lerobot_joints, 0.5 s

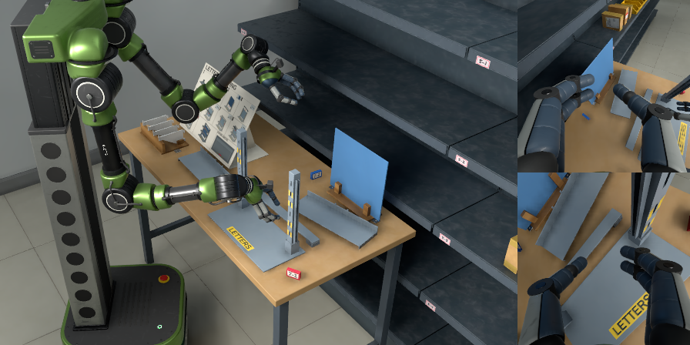R joints 10 -2 107 54 -69 79, 593 -207 127, 63 5 -78, -21 -95 -23, 46, tips 0 -32 146, 12 31 147, -12 31 147. L joints -3 29 110 56 -101 65, 685 50 406, 76 -38 -52, -53 -83 -17, 26, tips 0 22 146, 12 -21 146, -12 -21 147. Torso joints 617. Base. Camera 442 -1855 1421, 5 82 -57, 100 -6 0
{"right_j1.pos": 10.3, "right_j2.pos": -2.4, "right_j3.pos": 107.4, "right_j4.pos": 53.5, "right_j5.pos": -69.1, "right_j6.pos": 79.1, "right_grip.pos": 36, "right_thumb_x.pos": 0.0, "right_thumb_y.pos": -32.1, "right_thumb_z.pos": 145.9, "right_index_x.pos": 11.5, "right_index_y.pos": 30.8, "right_index_z.pos": 146.8, "right_middle_x.pos": -11.5, "right_middle_y.pos": 30.8, "right_middle_z.pos": 146.5, "left_j1.pos": -3.4, "left_j2.pos": 29.5, "left_j3.pos": 109.8, "left_j4.pos": 55.6, "left_j5.pos": -101.1, "left_j6.pos": 65.1, "left_grip.pos": 21, "left_thumb_x.pos": 0.0, "left_thumb_y.pos": 22.0, "left_thumb_z.pos": 145.7, "left_index_x.pos": 11.5, "left_index_y.pos": -21.0, "left_index_z.pos": 146.4, "left_middle_x.pos": -11.5, "left_middle_y.pos": -21.0, "left_middle_z.pos": 146.5, "t1.pos": 617.0, "forward.pos": 0.0, "left.pos": 0.0, "turn_left.pos": 0.0}

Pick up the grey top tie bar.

{"right_j1.pos": -1.1, "right_j2.pos": 6.6, "right_j3.pos": 99.8, "right_j4.pos": 33.0, "right_j5.pos": -65.1, "right_j6.pos": 115.3, "right_grip.pos": 36, "right_thumb_x.pos": 0.0, "right_thumb_y.pos": -32.4, "right_thumb_z.pos": 145.9, "right_index_x.pos": 11.5, "right_index_y.pos": 30.4, "right_index_z.pos": 146.3, "right_middle_x.pos": -11.5, "right_middle_y.pos": 31.0, "right_middle_z.pos": 146.4, "left_j1.pos": -3.3, "left_j2.pos": 29.4, "left_j3.pos": 109.8, "left_j4.pos": 55.6, "left_j5.pos": -101.1, "left_j6.pos": 65.2, "left_grip.pos": 21, "left_thumb_x.pos": 0.0, "left_thumb_y.pos": 22.3, "left_thumb_z.pos": 146.2, "left_index_x.pos": 11.5, "left_index_y.pos": -20.6, "left_index_z.pos": 146.9, "left_middle_x.pos": -11.5, "left_middle_y.pos": -20.6, "left_middle_z.pos": 147.0, "t1.pos": 617.0, "forward.pos": -0.1, "left.pos": 0.0, "turn_left.pos": 0.0}
